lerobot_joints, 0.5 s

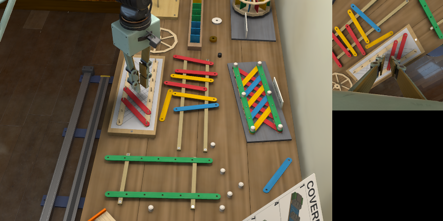R joints -62 41 106 0 33 106, 380 668 88, 0 0 -100, -69 -72 0, 22. Torso joints 155. Camera 554 -377 1079, -6 68 -73, 100 8 0
{"j1.pos": -62.4, "j2.pos": 40.9, "j3.pos": 106.0, "j4.pos": -0.2, "j5.pos": 33.0, "j6.pos": 106.2, "grip.pos": 12, "t1.pos": 154.6}

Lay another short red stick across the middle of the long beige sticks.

{"j1.pos": -58.3, "j2.pos": 45.6, "j3.pos": 93.1, "j4.pos": 0.1, "j5.pos": 41.1, "j6.pos": 79.9, "grip.pos": 12, "t1.pos": 154.4}
